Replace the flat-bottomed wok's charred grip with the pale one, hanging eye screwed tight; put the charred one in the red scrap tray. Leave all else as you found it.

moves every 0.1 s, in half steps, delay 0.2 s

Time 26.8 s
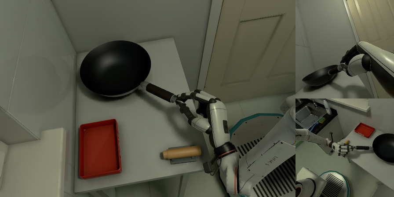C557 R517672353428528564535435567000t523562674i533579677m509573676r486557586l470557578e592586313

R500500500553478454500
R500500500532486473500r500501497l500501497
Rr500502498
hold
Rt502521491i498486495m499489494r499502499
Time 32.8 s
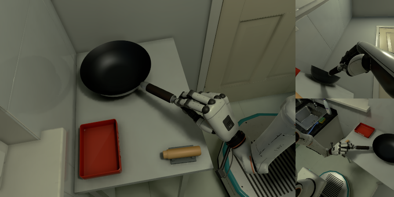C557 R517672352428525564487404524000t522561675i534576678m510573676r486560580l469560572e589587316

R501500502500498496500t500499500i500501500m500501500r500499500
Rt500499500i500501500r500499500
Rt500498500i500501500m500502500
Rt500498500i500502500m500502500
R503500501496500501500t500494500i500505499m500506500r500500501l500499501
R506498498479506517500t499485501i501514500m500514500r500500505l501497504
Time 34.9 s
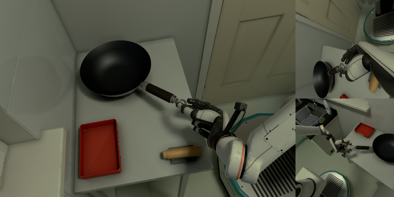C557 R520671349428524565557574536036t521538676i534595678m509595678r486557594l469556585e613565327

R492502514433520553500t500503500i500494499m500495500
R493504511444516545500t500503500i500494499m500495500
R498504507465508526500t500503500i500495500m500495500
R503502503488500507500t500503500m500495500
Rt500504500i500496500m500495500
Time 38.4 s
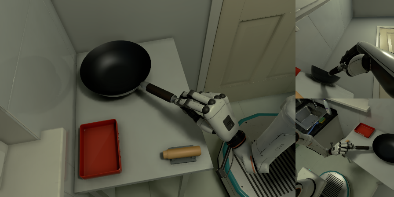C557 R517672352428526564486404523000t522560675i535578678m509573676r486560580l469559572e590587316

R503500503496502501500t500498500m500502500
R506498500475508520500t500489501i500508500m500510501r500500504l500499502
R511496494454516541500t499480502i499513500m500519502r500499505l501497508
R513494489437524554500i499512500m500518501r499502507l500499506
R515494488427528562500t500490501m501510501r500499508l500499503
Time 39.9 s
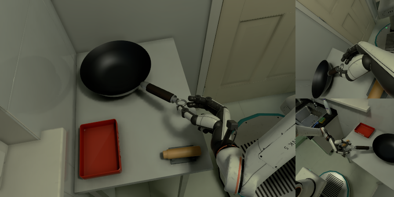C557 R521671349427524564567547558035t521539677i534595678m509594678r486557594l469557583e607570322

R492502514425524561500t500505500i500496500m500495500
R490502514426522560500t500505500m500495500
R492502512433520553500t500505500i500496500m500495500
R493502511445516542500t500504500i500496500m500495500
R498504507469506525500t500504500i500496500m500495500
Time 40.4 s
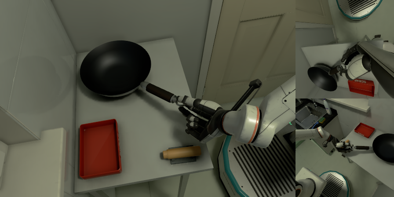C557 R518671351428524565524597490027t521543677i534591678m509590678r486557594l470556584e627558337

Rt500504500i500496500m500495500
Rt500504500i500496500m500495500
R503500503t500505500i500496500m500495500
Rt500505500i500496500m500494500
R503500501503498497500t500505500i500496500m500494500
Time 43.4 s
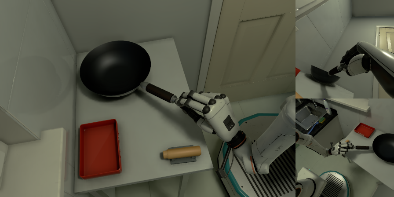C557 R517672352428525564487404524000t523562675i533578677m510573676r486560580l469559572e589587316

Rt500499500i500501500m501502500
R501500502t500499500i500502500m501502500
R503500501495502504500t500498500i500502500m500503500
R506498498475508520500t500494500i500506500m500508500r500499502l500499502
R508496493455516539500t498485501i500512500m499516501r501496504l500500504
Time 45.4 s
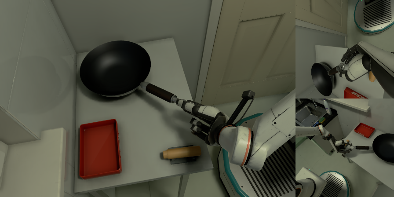C557 R520671350428524565545587518034t522539676i533594678m509594678r486557594l470556585e619561332

R493502511444516545500t499503500i500496500m500495500
R500504506469506525500t499503500i500496500m500495500
Rt500503500i500496500m500494500
Rt500503500i500496500m500494500
Rt500504500i500496500m500494499
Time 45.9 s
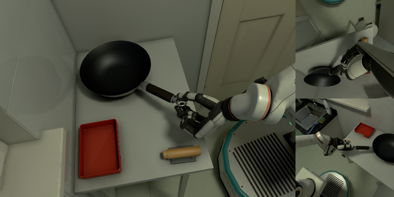C557 R517672352428525564499593463021t521544676i533587678m509586678r486557594l470556585e635556342

R501500504499500498500i500495500m500494499
R501498502503500497500t500504500i500495500m500495500
R501498502523492481500t500504500i500495500m500501500
R501500502545484461500t500504500i500495500m500501500
R501500502563478446500t500504501i500499500
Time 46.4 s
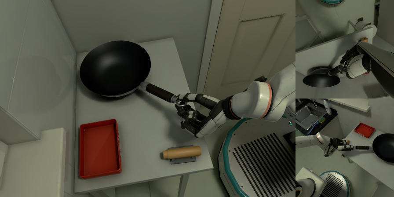C557 R518672353427526564501593463009t521549676i533580678m509578678r486557594l470556585e635556342

R501498502571474439500t500504500
R501498502575474437500t500505500
R501498502578474436500i499496499m500499500
R498498501578476436500t501513496i498490497m499493497r500500498l501500498
R498498501578474436500t502525490i497484494m499487494r500500496l501500496
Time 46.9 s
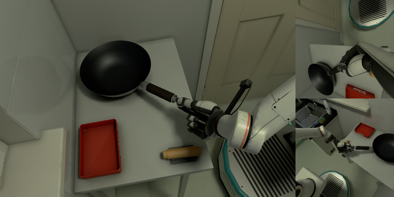C557 R518672353426527562549584522004t522555677i534581679m509579678r486557594l470556585e618562332

R498498501577474439500t504534484i496480492m499484492r500500496
R500498500579474438500t503531485i496481492m499487493r500500496l501501496
R500498500579472438500i495480492m498486493r500500496l501501496
R500498500579470438500t503529487r500500496
R499498498577470439500r500501496l500501497
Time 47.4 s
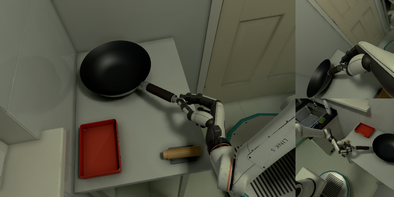C557 R518672353428528563567507574000t522562675i534578678m509574676r486557589l470556580e600576318

R497500499577470439500r499501496l500501497
R497500499577468439500
R499500498575468437500r499501497l500501497
R499500498568472442500
R500500500555478453500
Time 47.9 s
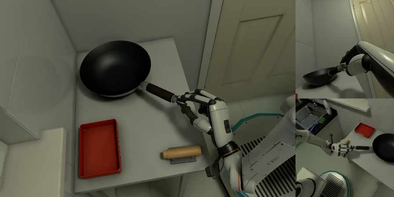C557 R518672352428527564525424560000t522562675i532578679m507573676r486558583l470558575e591587312

R500500500531486473500i497480491r500502498l500501499
hold
hold
Rt502523490i496484493m501490494r500502499l500500499
R503500501499498498500t501515494i497489496m501493496
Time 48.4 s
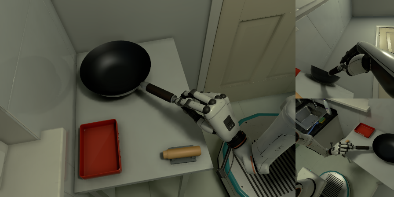C557 R517672352427525564487404524000t522561675i534577678m507573676r486560580l469560573e590587316

Rt500505498i499496499m500498499r499500500
R501500502500498496500t500499500i501500500m499500500r500499501l500500501
Rt500499500i500501500m499501500
Rt500499500i500501499m499502500
Rt500498500i500502499m499502500l501500500
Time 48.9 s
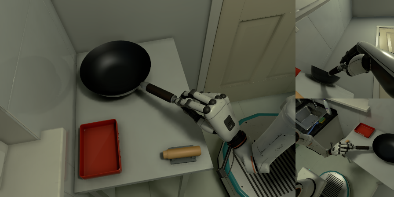C557 R517672352427525564486404523000t522560675i534578679m507574676r486560579l468560572e590587316

R503498501494500502500t500493500i500505499m500506500r500499502l501499501
R506496498475508520500t500484501i500512500m501514501r500496504l500499502
R510496492455516539500t500479501i500514500m502516501r500498509l501498504
R514496486439524553500t500486501l501497508
R517494487429528561500i500504500m501505501r500499505l501499505
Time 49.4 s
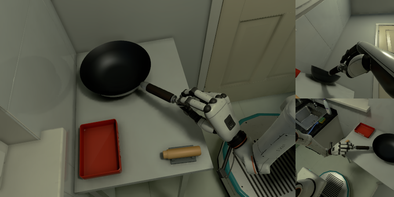C557 R518671352427526563493405531011t522552675i534585678m507583677r486558582l468559574e590586315

R513494489425528563500r500500503l500500504
R512496491425528563500r500500503l501500502
R508496493423528563500r500500503l501500502
R507496495423528561500r500500503l501500502
R503496501425528561500l500500502
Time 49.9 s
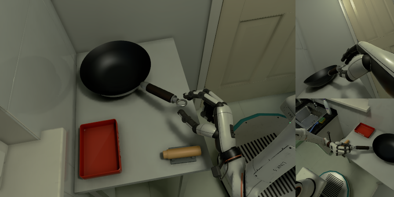C557 R521671348427525563549456575035t522538676i534595678m508594678r486557591l469557581e596583311

R500496504425526561500l500499502
R495498508425526561500
R493500511425526561500
R490500514425524561500
R489502517425524561500
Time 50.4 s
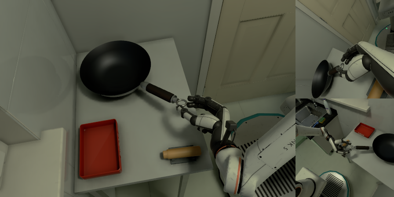C557 R521670349427525564567547558035t522538676i534595678m508594678r486557594l469556584e607570321

R486502518425524561500
R484504519426522560500t500502500i500498500m500497500
R486504520434518553500t500504500i500496500m500495500
R490504519446514544500i500496500m500495500
R497504510469508525500t499504500i500495500m500495500
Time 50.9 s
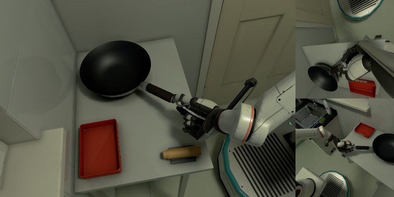C557 R516671353428524565525596491035t522538676i534594678m508594678r486557594l469556585e625558337

R503502503489500506500t499503500i500495500m500495500
Rt500503500i500495500m501495500
Rt500503500i500495500m501494500
Rt500504500i500495500m500500499
Rt500504500i500495500
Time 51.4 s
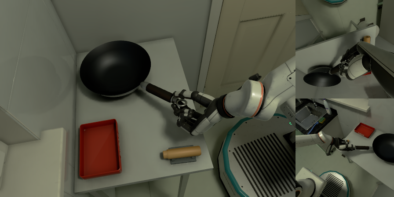C557 R515672355427526564503594465021t521544676i534587678m509586679r486557594l469556585e633556342

Rt500504500i499495500
Rt500504500i499500500
Rt500504500
Rt500504500
Rt500504498i499494498m500498499r500500499
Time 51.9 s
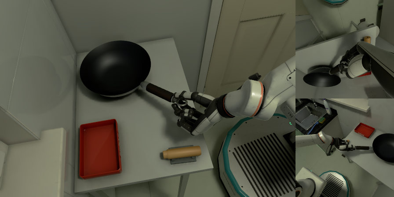C557 R515672355427526564503594466013t522550676i534582679m509586678r486557594l469556585e633556342

Rt501513496i499489497m500494498r500500496l501501496
Rt502516494i498488496m500492496
R501500502503498497500t502520493i498488496m500490496r500500496l501501496
R500498500520494484500t503523492i497487496m499490496r500500496l501501497
R500500500537486469500t504522492i497487495m499494498r500500496l501501497
R499500498553480454500t504524491i497485494m499493497r500501496l500501497
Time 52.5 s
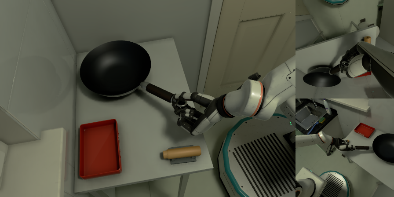C557 R514672355427526563504594466006t521553675i534580678m509581675r486557590l470557581e632556342

R500500500565478445500t504527489i496483493m500492496r500501496l500500497
R499500498570476441500t504530487i496481492m500490495r499501496l500501497
R499500498569478444500t505531487m500489495r499501496l500501497
R498500501561480451500i496480492l500501497
R500500500549484460500r500502498
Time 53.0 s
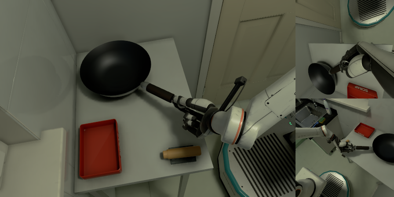C557 R514672355427527562548586519004t521555675i534580678m508581676r486558584l470558576e617562333

R507498495528492479500
R514496491t505529488i495482493r500502498
R518492487503500501500t505527489r499502498
R520492484t504521492i496485494m500492497l500501499
R512494491t504516494i496487495m500494498
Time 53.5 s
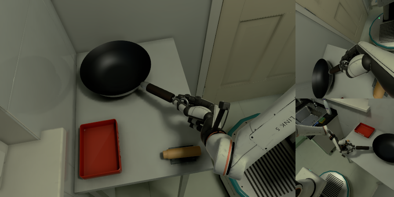C557 R516672353427527563565556551004t521555675i535580678m509581676r486560580l469559573e607569325

hold
hold
R503498501
hold
Rt504519494i497486495m499493497
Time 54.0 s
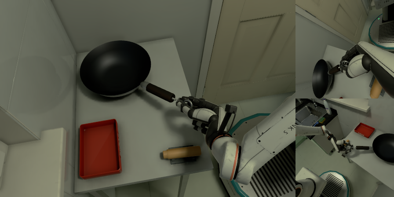C557 R518671351427526563565556551005t521555675i533580678m509581676r485561579l469560572e608568325

hold
R503496501
hold
Rt504517494m500494497
hold
hold
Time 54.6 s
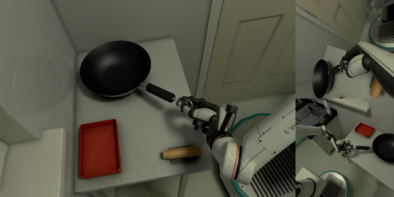C557 R518671351427526563565556552005t521555676i533580679m508581676r485561579l469560572e609568325

R507492497t503512496i498490496m501497498
R512484493502500499500t503509497i498491497m501498499
R519470493509490496500t503507498i499492497m500499500
R521458494517476494500t503506498
R511458500525452482500
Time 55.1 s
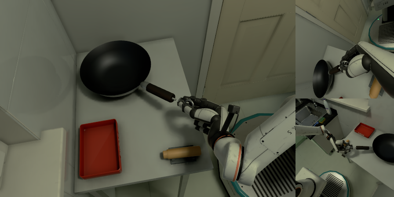C557 R520669350427526563565556552006t521554676i534580678m509581676r485561579l469560572e610567325

R496466506531432469500t503507498i498492497m500498499
R485472506531422465500t503509497
R480474503531418463500
R475482501533420462500
R472486500539422462500t503508498
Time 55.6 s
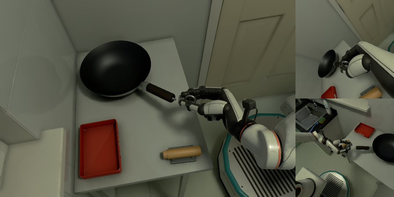C557 R519660347409532527537527589006t521553676i534580678m508581676r485561579l469560572e627559333

R469492497546426463500
R467496493550430464500
R466500489555430464500
R464504490558432467500
R464510490560432471500
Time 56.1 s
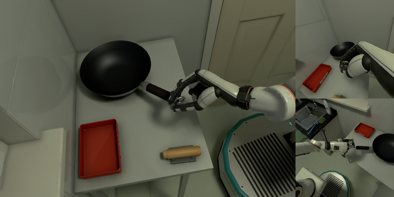C557 R511659344425564484469487594006t521553676i534580678m508581676r485561579l469560572e644554345

R465514486558432472500
R466516485558432474500
R465520486555434475500
R463528486527452475500
R460532490497472475500
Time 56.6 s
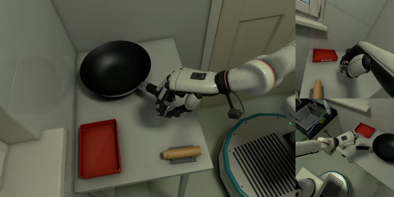C557 R503665341460591492414465538006t521553676i534580678m508581676r485561579l469560572e640555346

R458532490480488475500
R459532492476494475500
R461534487496474478500
R461538483522442485500
R468548482527438492500
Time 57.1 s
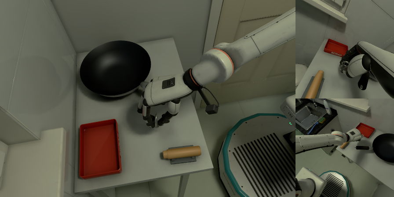C557 R494676338486598485401488511006t521553676i534580678m508581676r485561579l469560572e622559347

R474558488519456495500
R483560496507476497500
R492552501501492502500
R497538503
R499528503
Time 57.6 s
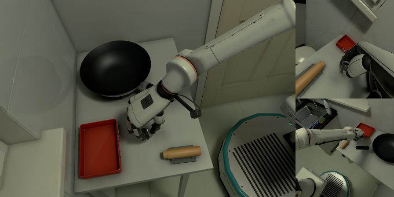C557 R487691336501600501405501468006t521553676i534580678m508581676r485561579l469560572e602568348

R500518500
R500514500t503506498
R502510499t501503499i499497499m500499500
Rt500499500i500501500m500501500
hold
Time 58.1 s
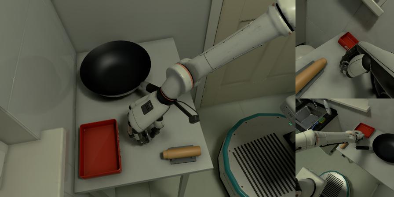C557 R487699336499600500405499468006t521553676i534580678m508581676r485561579l469560572e598571349

Rt500499500i500502500m500502500
Rt500498500i500502500m500503500
Rt500497500i500504500m500504500
Ri500503500
Rt500497500i500504500m500501501r500499502l500499502
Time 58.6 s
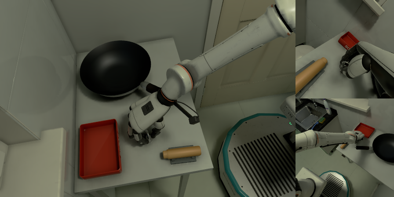C557 R487700336499600500405499468012t521550676i534583678m508584676r485561579l469560572e598571349

Rr500497509l501497507
Rm501500501r501497509l500498505
hold
Rr500500503l501500502
Rm500501501r500500502l501500502
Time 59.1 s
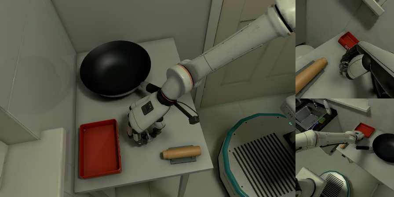C557 R487699336499600500405499468018t521547676i534587678m509586677r486558587l468557577e598571349

Rl501500502
Rt500498501i499501500m500503501l500499502
R501488502t500492501i499507500m500510501r500500502l500500502
R501470502t501498500i500503500m500507501r500500503l500500502
R501444502501498497500t501495500i500505500m500507500l501500502
R503422503502494495500t500492500i500508500m500507500r500499502
R504424516508484488500t500487500i500511500m500510500l500499502
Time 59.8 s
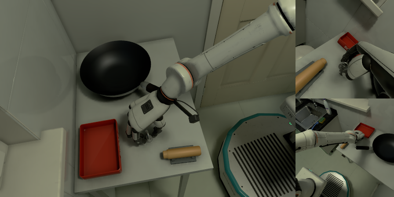C557 R487697336499600500405499468029t521542677i534592678m509593678r486558591l469557581e600570349

R506444532515472477500t500490500m500507500l500499502
R506458543520464469500i500504500
R508460548523460466500
R510458550525458465500
R510458550524458463500
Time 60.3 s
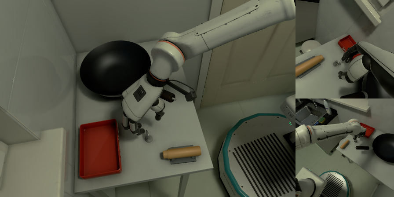C557 R488680343513598512414517451052t521530677i534603678m509603678r486557594l469556584e601570350

R511460547524460463500
R511464541524464467500
R510472532520470473500
R509480522514478480500
R505488513508488486500
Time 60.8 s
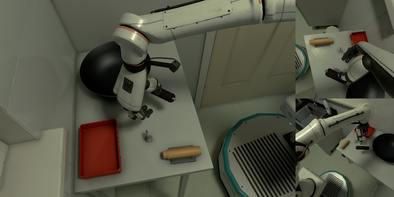C557 R492669357532585541448552433052t521530677i534603678m509603678r486557594l469556584e587581350

hold
hold
hold
hold
R510512509
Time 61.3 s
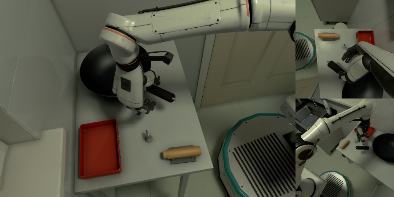C557 R493666361536579550461561431052t521530677i534603678m509603678r486557594l469556584e582587350

R516526520502500499500t500504500i500497500m500497500
R521536526t500506500i500494500m500494500
R521540528
R521536526t500509499i500496499m500496499r500501499l501500499
R516528520t500501500i500499500m500499500r499500500l501500500
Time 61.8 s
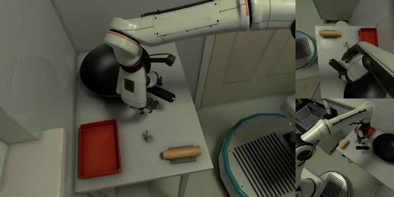C557 R496671365536578551461562432046t521533677i534600678m509600678r486557594l469556584e583586351

R510514509
Rr500500501
hold
Rt500502500i500497500m500497500
Rt500505500i500494500m500495500
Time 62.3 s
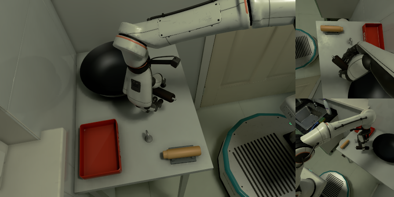C557 R499677369536578551461562432040t521536677i534597678m509597678r486557594l470556584e585584353

Rt500505500m500494500
Rt500504500i500494500m500494500
Rt500500499i500499500m500499500
Rt501513497i499493498m500494497r500500498l500500499
R503498501t502527492i498488496m499488495r500500496l500500496
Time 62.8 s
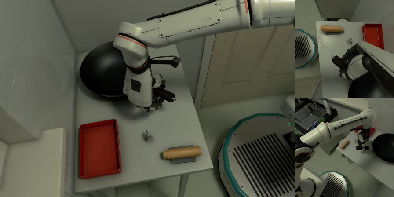C557 R499677369536578551461562432030t521540677i534591679m509592679r486557594l470556584e585584353

Rt504536488i497483494m499483493r500500496l501500496
Rm499483493r500500496l501501496
Rt503534488i498482494m499482493r500500496l501501496
Rr500500496
Rt503532489i498483495m499483494r500501496l500501497
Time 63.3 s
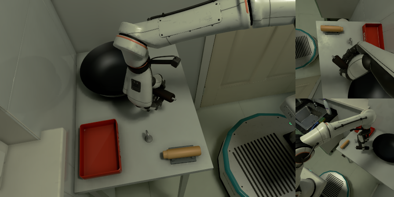C557 R499677369536578551461562432026t522543676i533590678m509591678r486557589l470556579e585584353

Rt503531490i497484495m499484494r499501496l500501497
R504498499t503528490i497485495m499485494r499501496l500501497
R512496491t502527491i498486495m499486494r499501496l500501497
R523492483t502525492i498487496m500487495
R539484468r500502498l500501498
